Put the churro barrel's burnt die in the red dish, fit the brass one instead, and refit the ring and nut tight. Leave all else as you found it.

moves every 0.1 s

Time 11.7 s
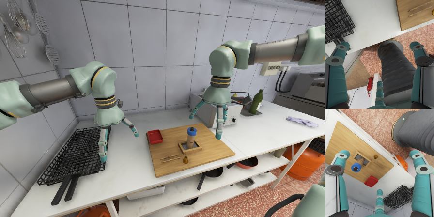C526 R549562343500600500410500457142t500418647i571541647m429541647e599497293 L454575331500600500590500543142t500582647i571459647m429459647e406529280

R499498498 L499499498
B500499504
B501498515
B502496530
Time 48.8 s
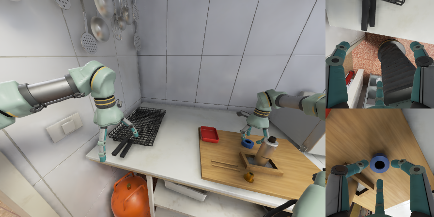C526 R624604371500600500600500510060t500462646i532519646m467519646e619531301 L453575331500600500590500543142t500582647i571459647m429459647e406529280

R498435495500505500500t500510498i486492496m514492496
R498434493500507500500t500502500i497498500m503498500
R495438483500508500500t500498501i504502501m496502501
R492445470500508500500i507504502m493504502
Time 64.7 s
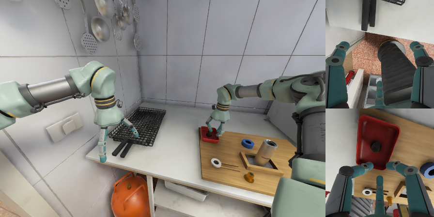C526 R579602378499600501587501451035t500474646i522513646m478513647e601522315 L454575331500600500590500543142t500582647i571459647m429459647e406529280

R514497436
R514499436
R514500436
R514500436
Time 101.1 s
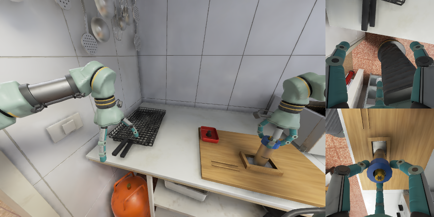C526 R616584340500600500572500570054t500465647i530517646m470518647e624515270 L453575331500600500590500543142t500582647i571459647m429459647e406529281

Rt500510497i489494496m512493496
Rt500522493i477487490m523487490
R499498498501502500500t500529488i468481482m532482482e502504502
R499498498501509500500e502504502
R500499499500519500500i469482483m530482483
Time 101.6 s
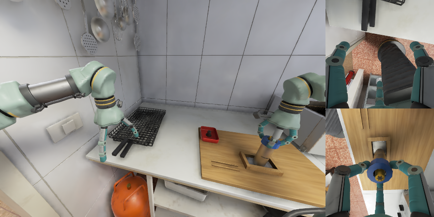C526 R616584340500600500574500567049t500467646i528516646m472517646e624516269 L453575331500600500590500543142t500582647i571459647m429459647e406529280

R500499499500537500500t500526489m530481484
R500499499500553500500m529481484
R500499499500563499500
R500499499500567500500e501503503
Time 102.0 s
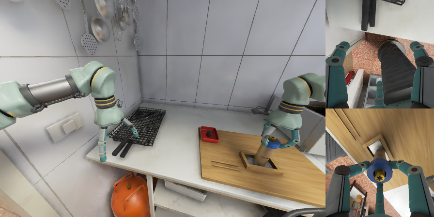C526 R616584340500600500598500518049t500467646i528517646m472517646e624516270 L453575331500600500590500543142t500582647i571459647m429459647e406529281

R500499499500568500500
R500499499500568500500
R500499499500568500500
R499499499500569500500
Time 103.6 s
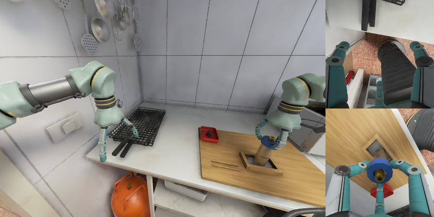C526 R616584340500600500400500501049t500468646i528516646m472517646e625516270 L453575331500600500590500543142t500582647i571459647m429459647e406529281

R500499499500568500500
R499499499500566500500t500520493i476485489m523485490
R499499499501554500500t500507498i491495497m508495497
R500499499501538500500t500499500i500501500m499500500e502504501
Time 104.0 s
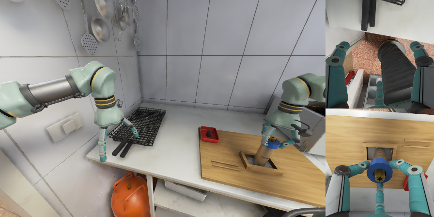C526 R616584340500600500430500571050t500467646i529516646m472517646e624516270 L453575331500600500590500543142t500582647i571459647m429459647e406529281

R500500498500521500500t500498500i501501500m498501500
Rt500498500i502502500m497501500
Rt500497500i503502500m497502500
R499498499t500495500i504503500m496502500
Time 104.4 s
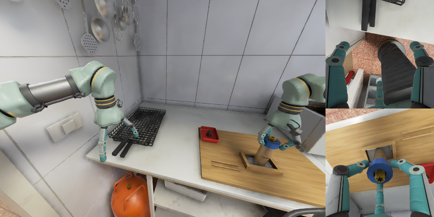C526 R616585340500600500444500583057t500464646i532518646m469519646e625517270 L453575331500600500590500543142t500582647i571459647m429459647e406529281

Rt500496500
hold
R500498498500499500500
R500498498500492500500m499500501
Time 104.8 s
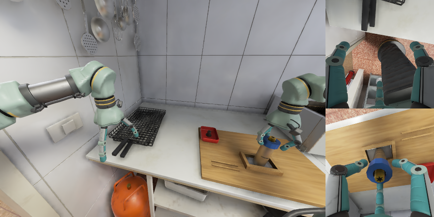C526 R616585340500600500444500583064t500460646i535520646m466520646e625517270 L453575331500600500590500543142t500582647i571459647m429459647e406529280

R500499498500482500500i500500501
R499499499501464500500
R499498499501448500500
R499498498500437500500
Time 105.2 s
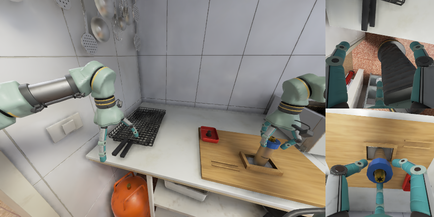C526 R616585340500600500418500557065t500460646i535520647m465520647e625516270 L453575331500600500590500543142t500582647i571459647m429459647e406529280

R500498498500433500500
R500498498500432500500
R500498499501431500500e501503503
R499498498500431499500
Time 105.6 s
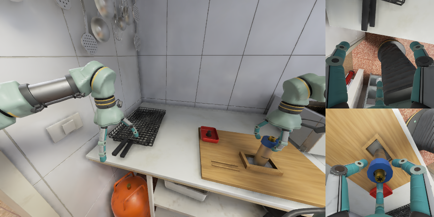C526 R616584340500600500402500478065t500460646i535520647m465520647e624516270 L453575331500600500590500543142t500582647i571459647m429459647e406529280

R499498498500432499500
R499498498500432500500
R500498499500432500500
R500499499500432500500
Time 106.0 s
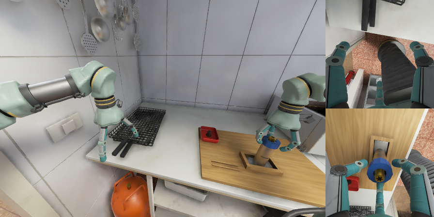C526 R616584340500600500451500413065t500460646i535520647m465520647e624516270 L453575331500600500590500543142t500582647i571459647m429459647e406529280

R500499499501432500500e502503502
R499498498501432500500
R499498498500431500500
R499498498500431500500
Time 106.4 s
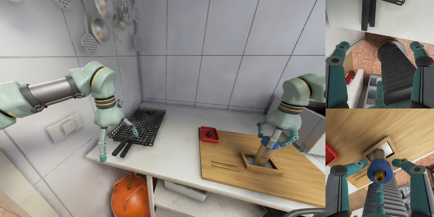C526 R616585340500600500531500405065t500460646i535520647m465520647e624516270 L453576331500600500590500543142t500582647i571459647m429459647e406529281

R499498499500432500500
R500498499500432500500e501503502
R500498498500432500500
R500498498500432500500
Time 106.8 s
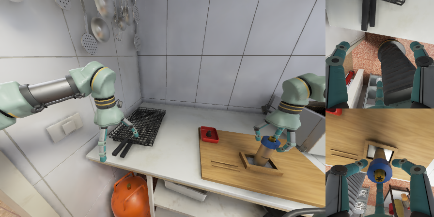C526 R616585340500600500591500460065t500460646i535520647m465520647e625516270 L453576331500600500590500543142t500582647i571459647m429459647e406529281

R500498498501432500500
R499498499501432500500
R499498499500434500500t500504501i496497500m504497500
R499498499500447500500i495497500m505497500
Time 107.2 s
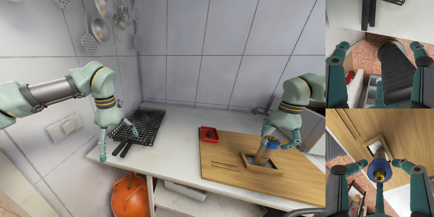C526 R616584340500600500595500531064t500460646i535520647m465520647e624516270 L453575331500600500590500543142t500582647i571459647m429459647e406529281

R500499498500463500500t500505500i495497500m505497500
R500499498500480500500t500506500i495497500m505497500
Rt500504499i495497499m505497499
Rt500514495i483490493m517491493
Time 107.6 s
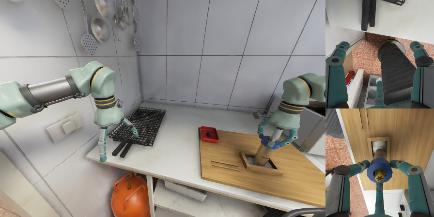C526 R616584340500600500573500568053t500465647i530517647m470517647e624516270 L453575331500600500590500543142t500582647i571459647m429459647e406529281

Rt500523491i472483486m528484486
Rt500524490i471482484m530483484
R499498499501501500500i471483485m529484485
R499498499501507500500e502504502
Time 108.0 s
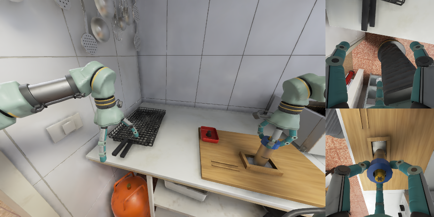C526 R616585340500600500574500568050t500467646i528517646m471516646e624516270 L453575331500600500590500543142t500582647i571459647m429459647e406529280

R500498499500517500500
R500499499500535500500m529483485
R500499499500552500500
R500499499500564500500t500524490i470483484m530483484
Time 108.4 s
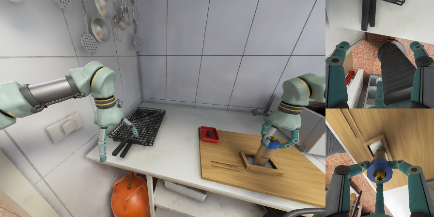C526 R616585340500600500596500529050t500467646i528516646m472516646e625516270 L453575331500600500590500543142t500582647i571459647m429459647e406529281

R500499499500568500500e501503503
R500499499500568500500
R500499499500568500500
R500499498500568500500
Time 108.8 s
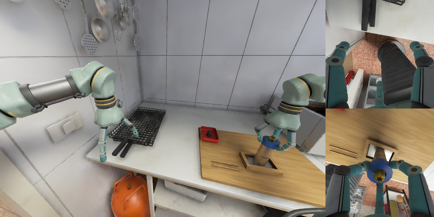C526 R616585340500600500586500448050t500467646i528517646m472517646e625517270 L453575331500600500590500543142t500582647i571459647m429459647e406529281

R500499498500569500500
R500499499500569500500e501503503
R500499499500568500500
R500499499500568500500
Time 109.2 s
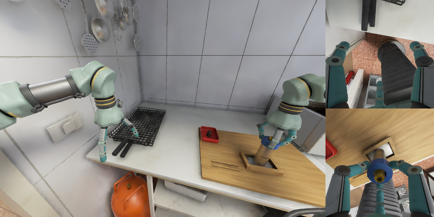C526 R616585340500600500519500402050t500468646i528517646m472517646e625517270 L453575331500600500590500543142t500582647i571459647m429459647e406529281

R499499499500568500500
R499499499500569500500
R499499498500569500500e501502503
R500499498500568500500
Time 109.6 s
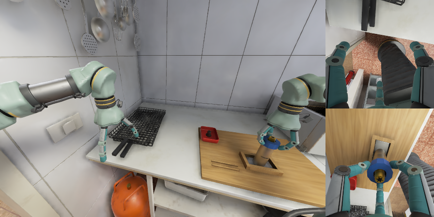C526 R616585340500600500440500420050t500468646i528517646m472517646e625516270 L453575331500600500590500543142t500582647i571459647m429459647e406529281

R500499498500568500500
R499499499500568500500
R499499499500569500500i469482483m530482484
R499499499500569500500e501503503
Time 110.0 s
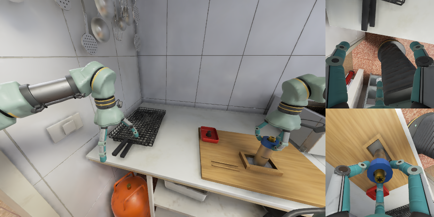C526 R616585340500600500400500491050t500468646i529516646m472517646e625516270 L453576331500600500590500543142t500582647i571459647m429459647e406529281

R500499499500566500500
R499499499500552500500
R499499499501536500500
R499499498501522500500
